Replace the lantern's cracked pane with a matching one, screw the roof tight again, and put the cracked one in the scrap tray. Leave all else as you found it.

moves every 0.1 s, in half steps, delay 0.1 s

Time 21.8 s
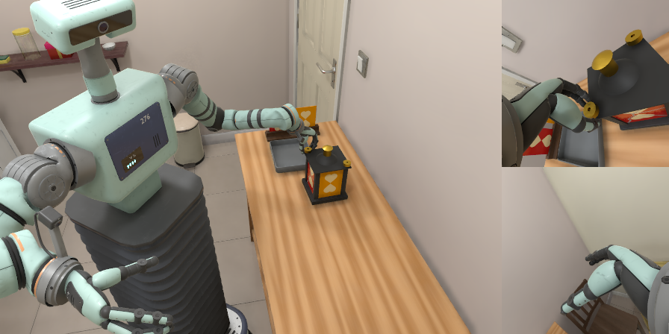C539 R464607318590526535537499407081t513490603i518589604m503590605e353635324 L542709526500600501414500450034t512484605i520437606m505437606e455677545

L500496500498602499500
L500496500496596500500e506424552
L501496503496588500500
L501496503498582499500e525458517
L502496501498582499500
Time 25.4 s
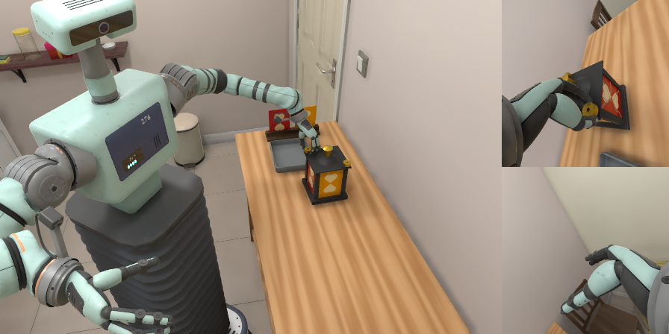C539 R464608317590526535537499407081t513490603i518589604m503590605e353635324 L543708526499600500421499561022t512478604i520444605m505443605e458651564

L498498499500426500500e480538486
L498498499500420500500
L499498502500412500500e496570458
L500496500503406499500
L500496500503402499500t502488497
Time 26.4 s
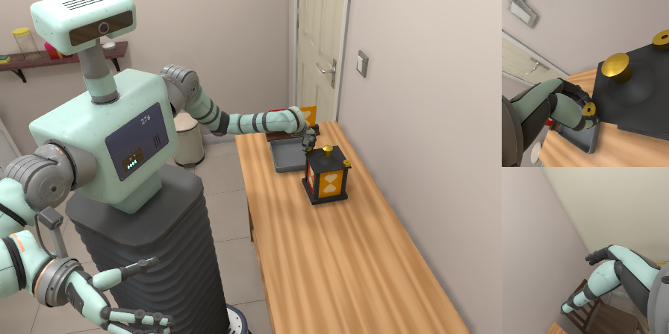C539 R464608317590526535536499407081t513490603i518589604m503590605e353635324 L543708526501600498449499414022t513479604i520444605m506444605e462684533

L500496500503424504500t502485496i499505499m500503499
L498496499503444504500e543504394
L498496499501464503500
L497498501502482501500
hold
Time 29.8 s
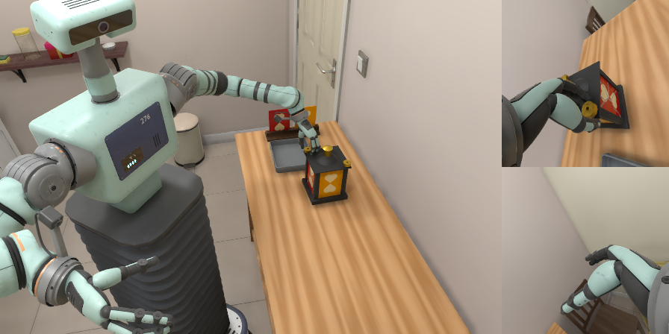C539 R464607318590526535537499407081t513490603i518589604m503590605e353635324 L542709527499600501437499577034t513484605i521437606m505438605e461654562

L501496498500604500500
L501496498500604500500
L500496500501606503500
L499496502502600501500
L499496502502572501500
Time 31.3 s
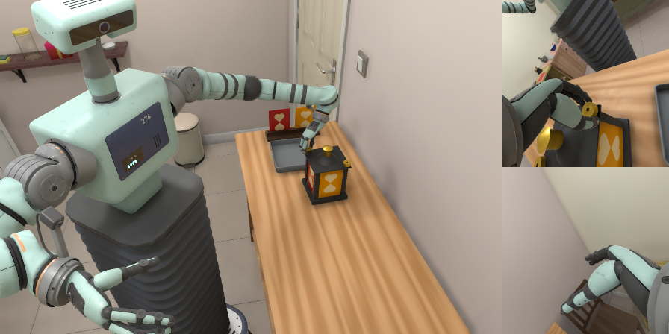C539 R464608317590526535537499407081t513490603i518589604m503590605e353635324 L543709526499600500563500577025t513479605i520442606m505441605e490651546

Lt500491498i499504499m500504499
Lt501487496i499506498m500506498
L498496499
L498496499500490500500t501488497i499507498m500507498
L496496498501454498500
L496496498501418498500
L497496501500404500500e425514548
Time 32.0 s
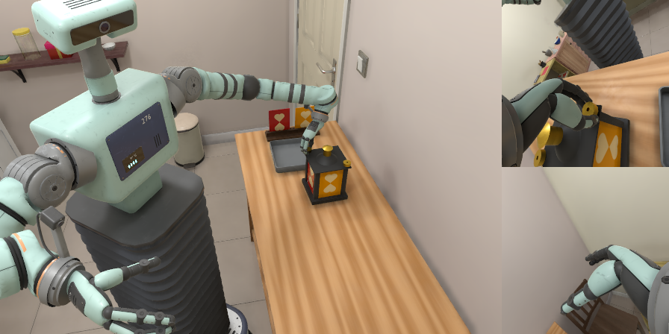C539 R465608317590526535537499407081t513490603i518589604m503590605e353635324 L543709526500600501551499586021t513478604i520444605m506443605e487652548

L497496501498402499500
L497496501499402497500
L498496499501404498500
L498498499500406500500
L498498499498408499500e444492523
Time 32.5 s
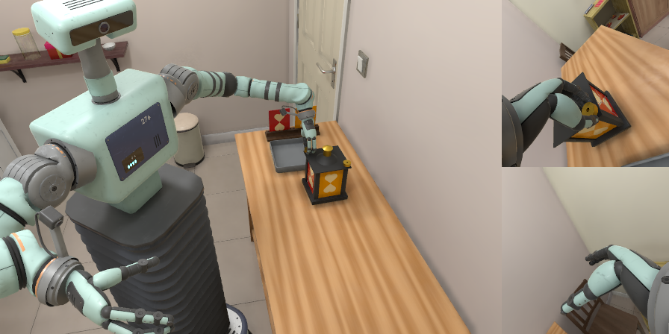C539 R464607318590526535537499407081t513490603i518589604m503590605e353635324 L543709526499600501461499592021t512478604i520444605m506443605e466653560

L498496499499414497500
L498498499501422498500e469500509
L498498499500428500500
L498498499500426500500e480538486
L500498500500420500500
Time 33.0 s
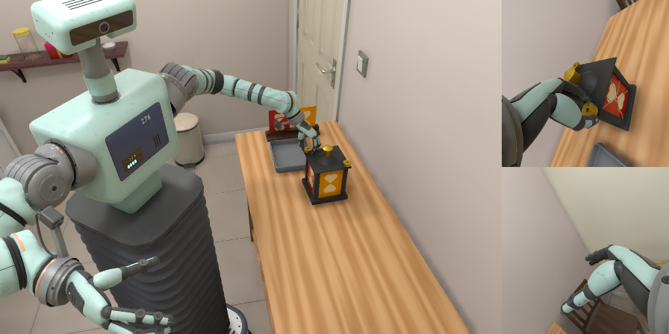C539 R464608318590526535537499407081t513490603i518589604m503590605e353635324 L543708526499600500407499537021t512477604i520444605m506443605e455653564

L499496502500412500500e494570457
L499496502503406499500
L500498500503402499500
L500496500502400501500
L499496502502402501500
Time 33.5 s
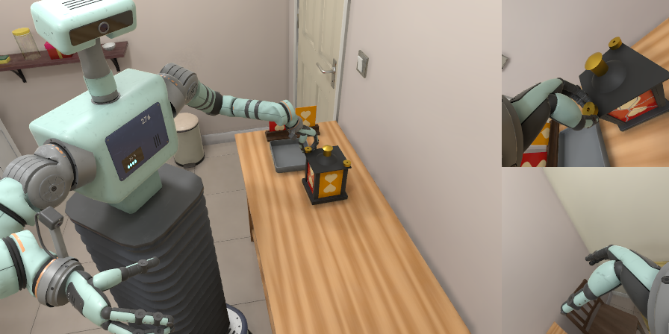C539 R464608317590526535536499407081t513490603i518589604m503590605e353635324 L543708526500600498411500455021t513477604i520444605m506443605e456671551

L499496502504404502500
L499496502504406502500
L499496502502414501500
L497496501502426501500t501486496i500505499m499504498
L497496501502444501500e540504401
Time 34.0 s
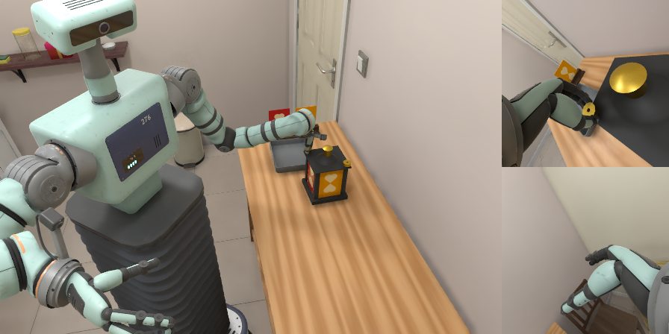C539 R464608317590526535536499407081t513490603i518589604m503590605e353635324 L543708526501600499473499404021t513478605i520445605m506444605e468689516

L497496501502464501500
L497496501502482501500
hold
hold
hold
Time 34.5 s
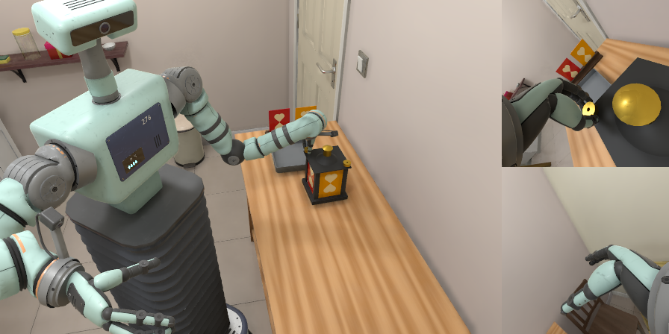C539 R464608317590526535537499407081t513490603i518589604m503590605e353635324 L543708526500600499511499401021t513477604i521444605m505444605e474689501

Lt500491498i499504499m500503499
Lt500497500i500501500m500501500
Lt500501500i500499500m500499500
Lt500501500i500499500m500498500
Lt500501500i500498500m500498500
Lt500502500i500497500m500497500
Lt500504500i500496500m500497500
hold
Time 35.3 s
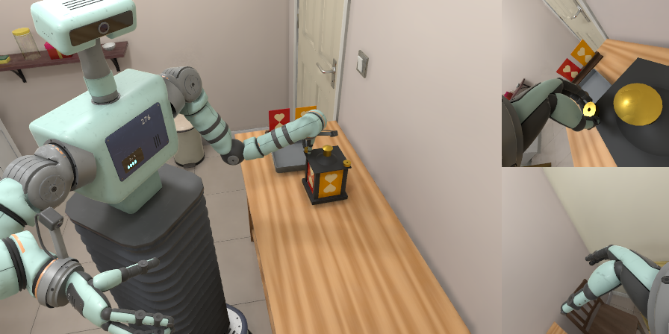C539 R464608317590526535537499407081t513490603i518589604m503590605e353635324 L542708526500600500511500401028t513481605i521441605m505441605e474689501

Lm500498500
Li499499500
L499498502500510500500t499501500
L501498503500548500500
L500498504500586500500
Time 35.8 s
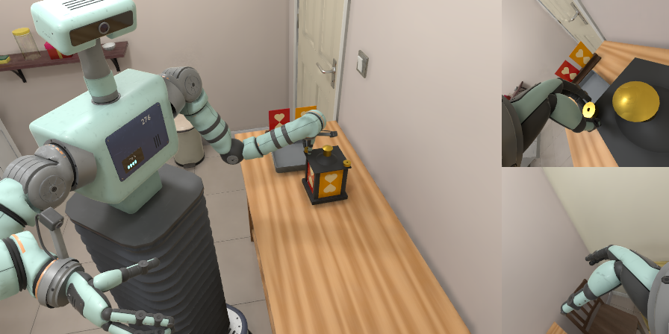C539 R464608317590526535537499407081t513490603i518589604m503590605e353635324 L543708526500600500502500400033t513484605i520438605m505438605e474689503

L496498504498602499500
L495498502497606501500
L497500501497606501500e449426653
L498500499497606501500
L498498499497606501500
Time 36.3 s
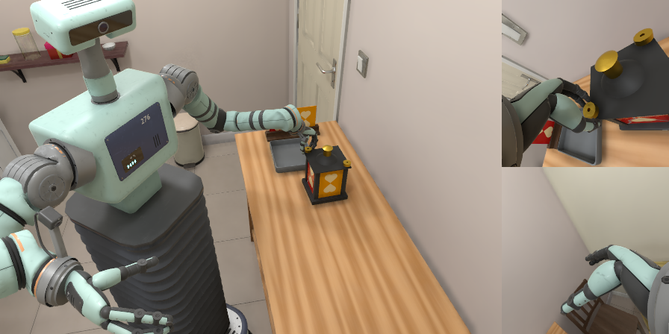C539 R464607318590526535537499407081t513490603i518589604m503590605e353635324 L543708526500600500419500441034t513484605i520438605m505438605e458680540

L500498500497606501500
L500496500497602501500
L500496500498596499500
L500496500496588498500e518438531
L501496503497580501500e524460514
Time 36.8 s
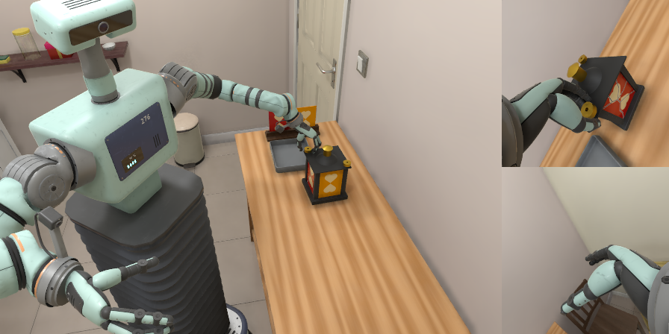C539 R464608317590526535537499407081t513490603i518589604m503590605e353635324 L542709526499600501405499532034t513484605i520438605m505438605e454656562

L501496503497582501500
L502496501498588499500
L503496499498594499500e554512476
L501496498499602502500
L501496498500606500500
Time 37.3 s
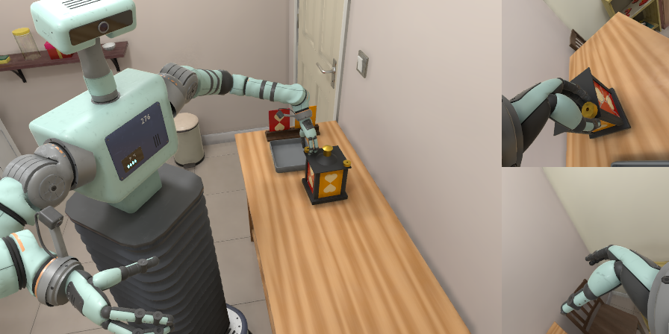C539 R464608318590526535537499407081t513490603i518589604m503590605e353635324 L543709526499600500461499592034t513484605i520438605m505438605e464652562

L500496500500604500500
L498496499500604500500
L500496500502598501500
L500496500502572501500
L497496501502544501500
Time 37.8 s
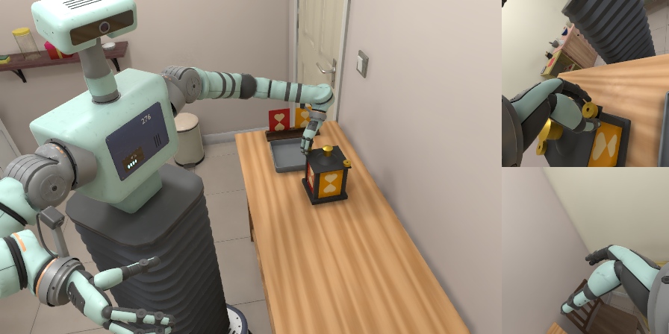C539 R464608317590526535536499407081t513490603i518589604m503590605e353635324 L543708526500600500552500585034t513484605i520438605m505438605e486651549

L497496501502520501500
L497496501
hold
L497498501
hold
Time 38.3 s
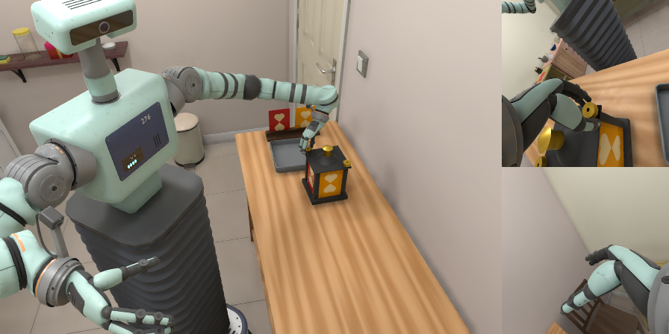C539 R464608317590526535537499407081t513490603i518589604m503590605e353635324 L543708526500600500563500577034t513484605i520438605m505438605e490651546

Lt500498500i500501500
Lt500494500i500505500m501504501
Lt500494500
Lt500494500i500505500m500505500
Lt500497499i500501499m500501499
Lt501492498i500503499m500503499
Lt501488496i499506498m500505498
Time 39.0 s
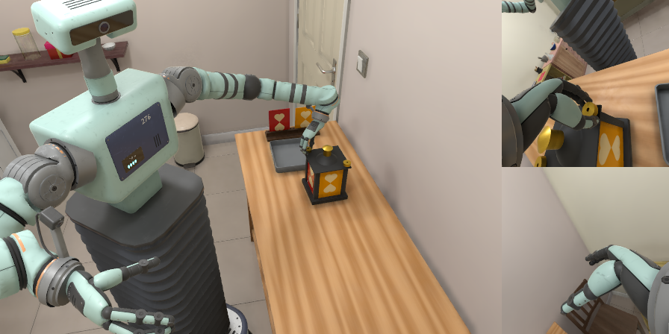C539 R464608317590526535537499407081t513490603i518589604m503590605e353635324 L543709526500600500563500578024t513479605i520442605m505442605e490651546

Lt501487497
Lt501487497i499507499m499506498
L496496498500474500500
L496496498500432500500t501492498i499505499m500503499
L496496500500408500500
L497496501501402498500t501489497m500503499
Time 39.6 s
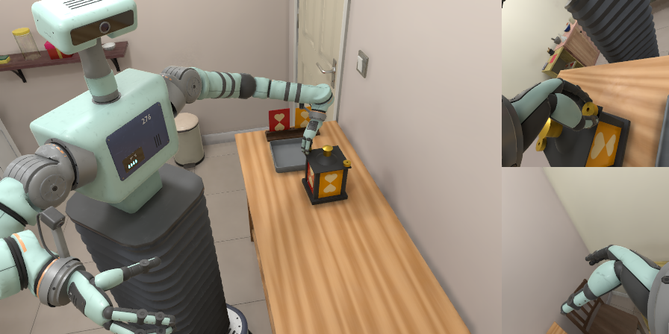C539 R465608317590526535537499407081t513490603i518589604m503590605e353635324 L543709526499600501542500591022t512478604i520444605m505444605e485651550

L497496501501402498500t502487497i500505499e420508545
L498496499500402500500t502486497i499506499m500505499
L498498499498402499500
L498498499499404497500
L498498499501412498500t502487496m500505498e454482524
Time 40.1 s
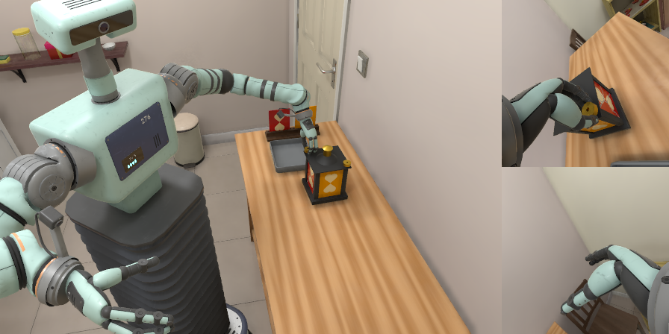C539 R464607318590526535537499407081t513490603i518589604m503590605e353635324 L543709527499600500444499583022t512477604i520443605m505443605e465651562

L498498499500422500500
L498498499500428500500t502489497m500504498e475504505
L498498499501430498500m500505498
L499498497501424498500t502488497
L500498500501416498500e487568467
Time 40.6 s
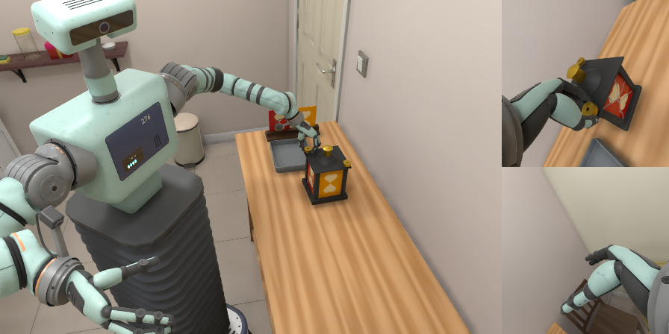C539 R464607318590526535537499407081t513490603i518589604m503590605e353635324 L542709526499600499403499524022t512477604i520443606m506443605e456651565

L500496500501408498500i500507498
L500496500502402501500
L500498500502400501500
L500496500503400499500
L500496500503402499500
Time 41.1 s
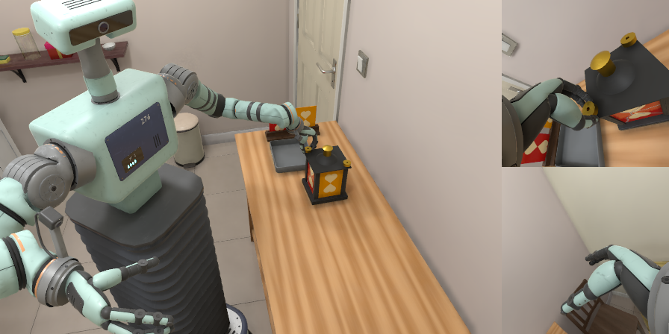C539 R464608317590526535536499407081t513490603i518589604m503590605e353635324 L542708526500600498421499439022t512477604i521443605m506443605e457670551

L502496501502404501500
L502496501504408502500
L500496500504418502500t503486496
L500496500504434502500e544518370
L499496502503452504500
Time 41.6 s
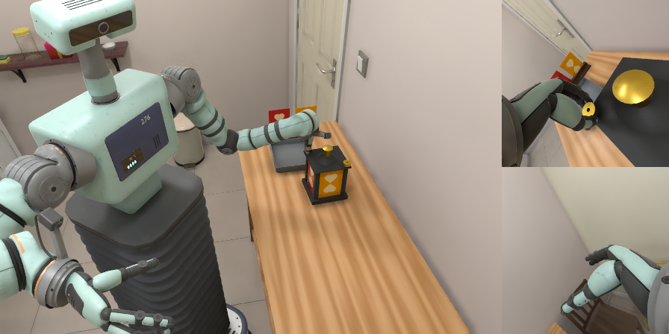C539 R464608317590526535536499407081t513490603i518589604m503590605e353635324 L543708526502600499493499400022t512478605i520444605m506444605e469688516

L497496501501474503500e522498442
L497496501502490501500
Lt502491498i499504499m499502500
hold
hold
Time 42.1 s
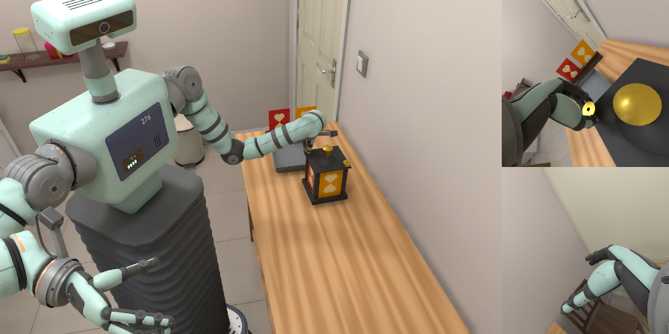C539 R464608317590526535536499407081t513490603i518589604m503590605e353635324 L543708526501600500511499401022t513478604i520443605m505443605e474689502

Lt501496499i500502499m500501499
Lt499500500i501500500m501500500
Lt500501500i500499500m501499500
Lt500502500i500499500m500498500
Lt500502500i500498500m500497500
Lt500503500i500497500m500496500
Lt500503500i500497500
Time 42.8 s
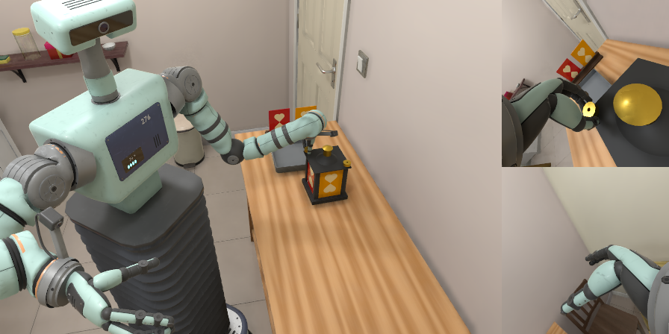C539 R464608317590526535537499407081t513490603i518589604m503590605e353635324 L543708526501600500511500401028t513481605i521441605m506440605e474689502

Lt500503500i499497500
Lm500499500
L499498502
L499498502500528500500
L501498503500570500500e450508587
L500498504498598499500
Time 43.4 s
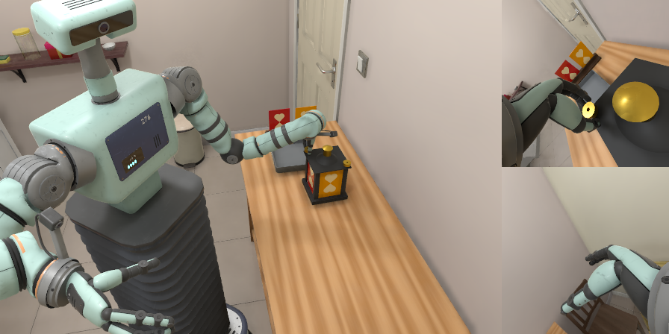C539 R464608317590526535537499407081t513490603i518589604m503590605e353635324 L543708526501600500503500400034t513484605i520437605m506438605e472689505

L496498504497606501500
L495500502499606502500
L498500499499606502500
L498498499497608501500
L498498499497608501500
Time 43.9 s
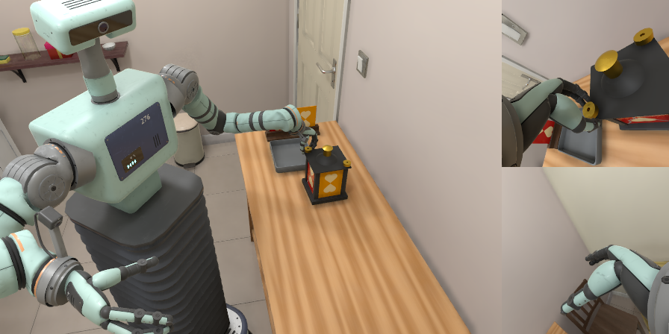C539 R464607318590526535537499407081t513490603i518589604m503590605e353635324 L543708526500600501419500441034t513484605i520437605m506438605e457679542

L499496497497604501500
L500496500497600501500
L501496503496592500500
L501496503496582498500e521446526
L502496501498580499500
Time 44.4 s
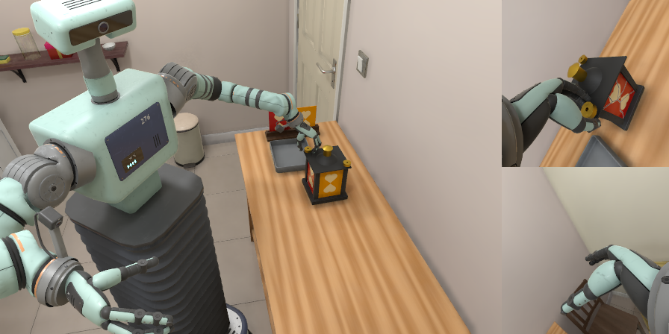C539 R464608317590526535537499407081t513490603i518589604m503590605e353635324 L542709526499600500405499532034t513484605i520437605m506438605e454656563

L500498500499584502500e537490494
L500496500499590502500
L501496498498600499500
L501498498498604499500
L500496500500606500500
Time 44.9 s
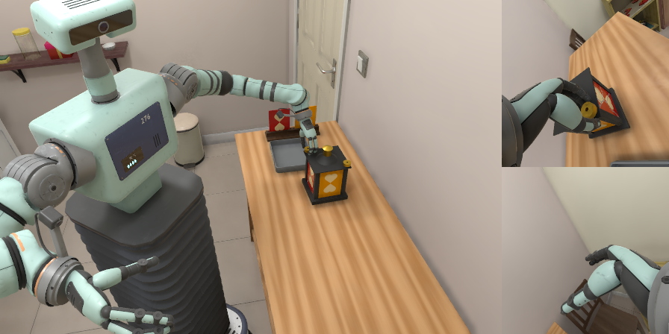C539 R464607318590526535537499407081t513490603i518589604m503590605e353635324 L542709526499600501461499592034t513484605i520437605m506438605e466653560

L500496500502606501500
L500496500502604501500
L500496500502586501500
L498496499502556501500
L496496500502530501500
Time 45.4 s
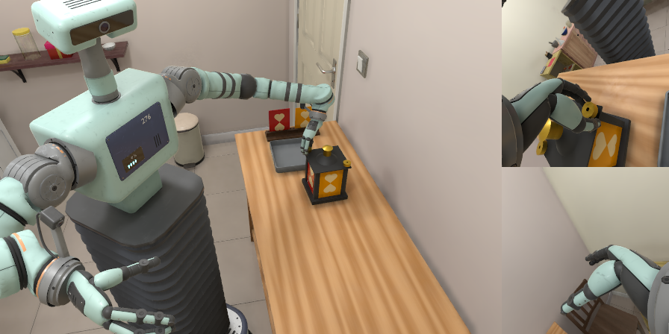C539 R465608317590527535536499407081t513490603i518589604m503590605e353635324 L543709526501600500552500585034t513484605i520437605m506438605e487651548

hold
hold
hold
Lt500499500m500501500
Lt500494500i500505500m500505500
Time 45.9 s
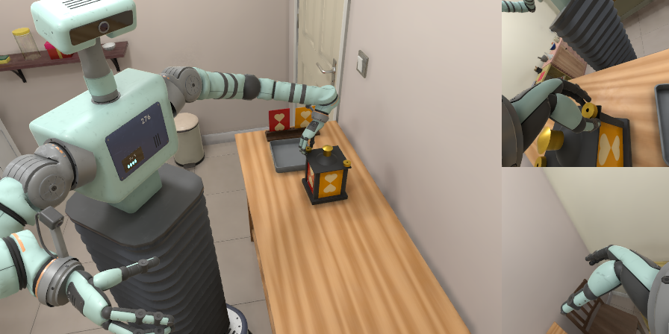C539 R464608318590526535537499407081t513490603i518589604m503590605e353635324 L543708526500600501563499578034t513484605i520437605m506438605e489651546

hold
Lt500495500i500505500m500505500
Lt500499500i500501500m500501500
Lt500494499i500502500m500503499
Lt501489497i499504499m500505498
Lt501486496i499505498m499506497
Lt501486496i499506498m499508497
L498496499500474500500
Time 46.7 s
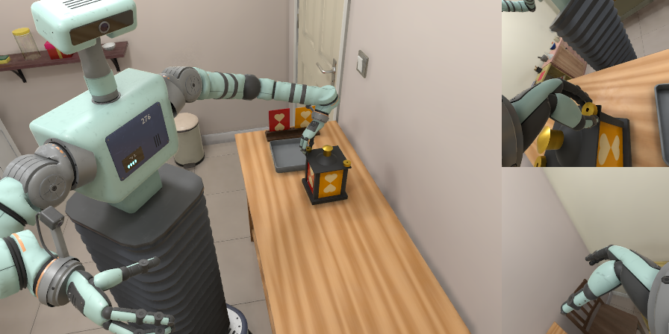C539 R464608317590526535537499407081t513490603i518589604m503590605e353635324 L543709526500600501563499578022t513478604i519443605m505443605e489651546

L498496499500434500500m500507498
L498496499500410500500
L497496501500402500500e421512548
L498496499499400497500
L498498499499402497500
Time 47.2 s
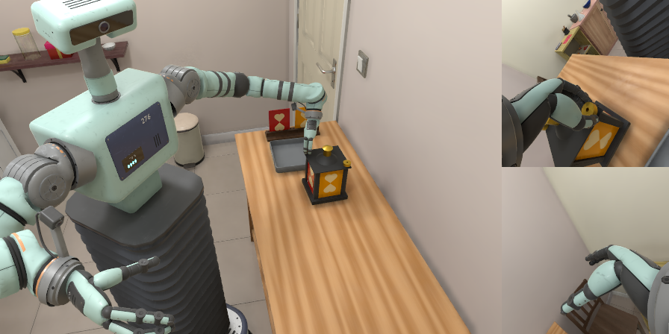C539 R464608318590526535537499407081t513490603i518589604m503590605e353635324 L543709526499600501506499600021t513477604i520444605m505443605e477652555

L498496499498404499500
L498496499500406500500
L500498500501412498500e455484523
L500498500501422498500
L498498499498428499500e473506505
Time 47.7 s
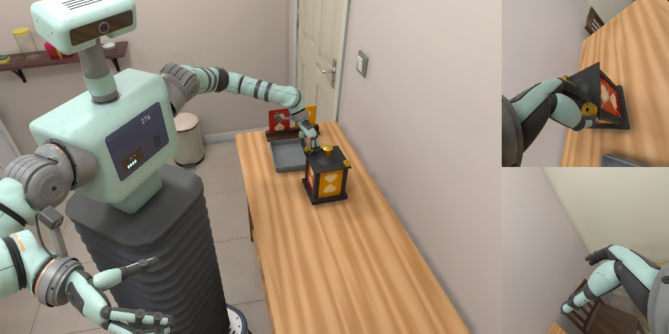C539 R464608317590526535537499407081t513490603i518589604m503590605e353635324 L543709526499600501425499566021t513477604i520444605m505443605e459650564

L498498499498428499500
L500498500500424500500e481550480
L500496500501416498500
L500496500503408499500
L499498502502402501500
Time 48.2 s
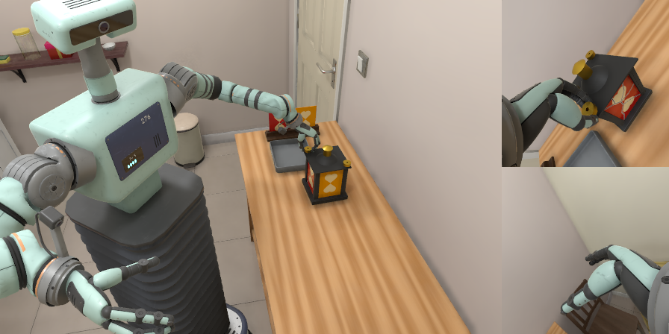C539 R464608318590526535536499407081t513490603i518589604m503590605e353635324 L543708526500600499400500500021t513477604i520443605m505443605e454659561

L499498502500400500500
L499496502500400500500
L499496502502402501500
L501496503502404501500t499488497
L499496502502410501500
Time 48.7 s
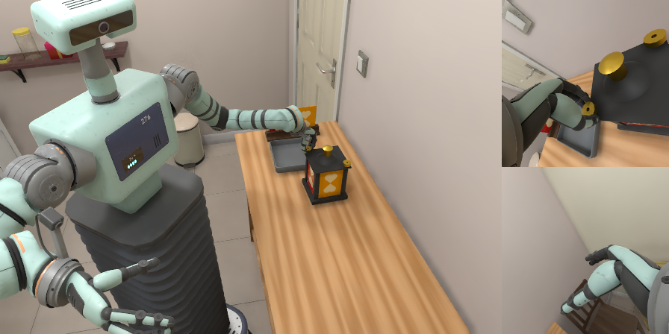C539 R464608317590526535536499407081t513490603i518589604m503590605e353635324 L543708526500600498442499419021t513478604i520444605m505444605e462681538

L499496502503418499500e547536356
L497496501502434501500e542516374
L497496501502454501500t501486496i500504499
L497496501502474501500e521496448
L496496503502490501500
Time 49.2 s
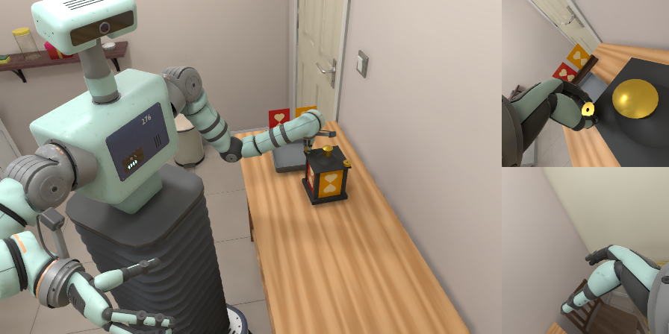C539 R465608317590526535536499407081t513490603i518589604m503590605e353635324 L543708526501600499506499400021t512478604i520444605m505444605e473689504

hold
hold
Lt501488497
Lt500494499i499502500m500503499
Lt500501500i500499500m500499500
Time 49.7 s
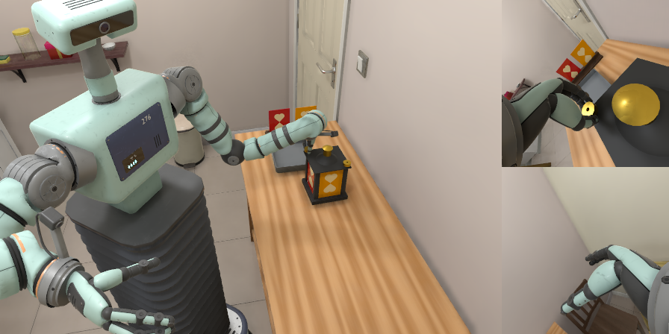C539 R464608317590526535536499407081t513490603i518589604m503590605e353635324 L543708526500600500511500401021t512477604i520444605m505443605e474689501

hold
Lt500501500i500498500m500498500
Lt500502500i500498500m500498500
L499498502t500503500i500497500m500497500
Lt500504500i500497500m500497500
Lm500497500
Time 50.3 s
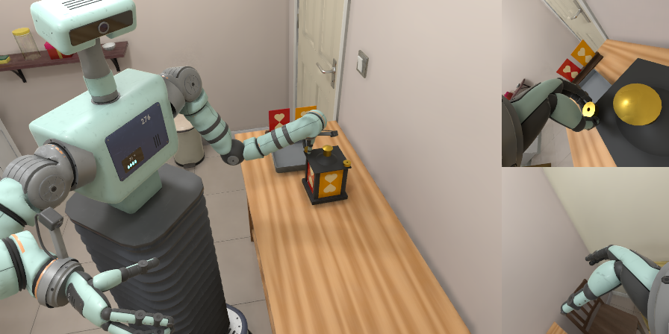C539 R464608317590526535537499407081t513490603i518589604m503590605e353635324 L543708526500600500511500401028t513481605i520441605m505440605e474689501

hold
Li500499500
L499498502498528499500e479508525
L500496504498570499500
L498496504500596500500
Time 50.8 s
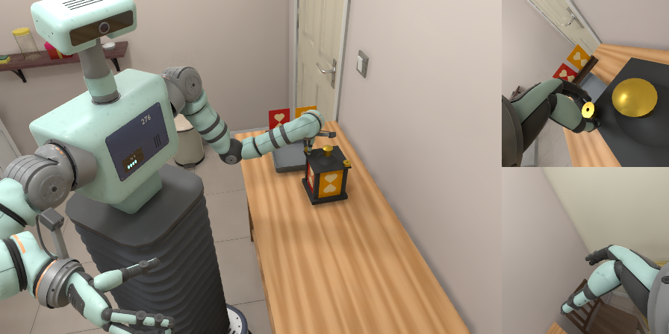C539 R465608317590526535537499407081t513490603i518589604m503590605e353635324 L543708526501600500495500400033t512484605i520438605m505437605e472689503

L496498503500604500500
L496500503497606501500e441446660
L497500501497606501500
L498500499497606501500
L499498497497606501500
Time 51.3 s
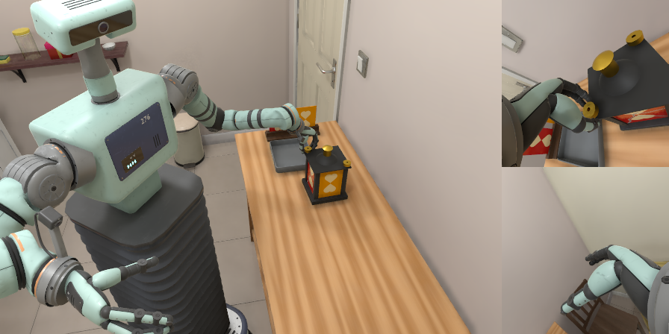C539 R464607318590526535537499407081t513490603i518589604m503590605e353635324 L543708526500600500414500449034t513484605i520438605m505437605e456680541

L499496497497604501500
L500496500497600501500
L501496503497592501500e512430544
L501496503496584498500
L501496503496582498500e529468510
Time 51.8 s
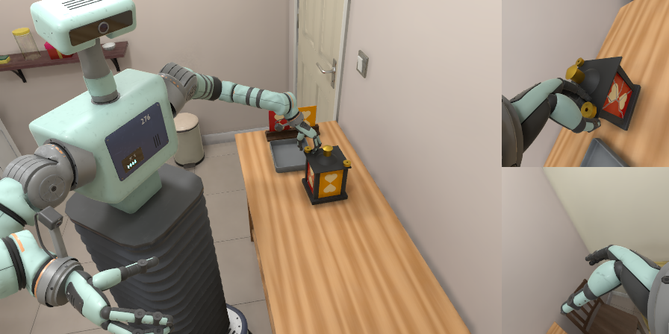C539 R464608317590526535537499407081t513490603i518589604m503590605e353635324 L542709526499600501408499539034t513484605i520438605m505437605e454658562

L502496501497584501500
L502498501499590502500e551502483
L502498501500600500500
L501496498498604499500
L501494498500604500500
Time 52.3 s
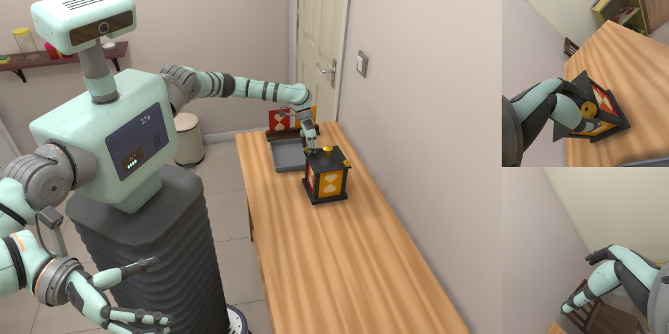C539 R464608318590526535537499407081t513490603i518589604m503590605e353635324 L543709527499600500471500596034t513484605i520438605m505437605e466654560

L500496500502604501500
L498496499502604501500
L500494500502586501500
L500496500502558501500
L497496501502530501500
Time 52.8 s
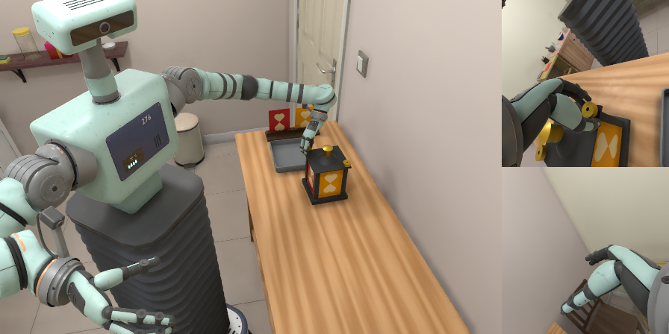C539 R465608317590527535536499407081t513490603i518589604m503590605e353635324 L543708526500600500556500583034t513484605i520438605m505437605e487652548

hold
L497496501500502500500
L497498501
Lt500499500
Lt500494500i500504500m500505500
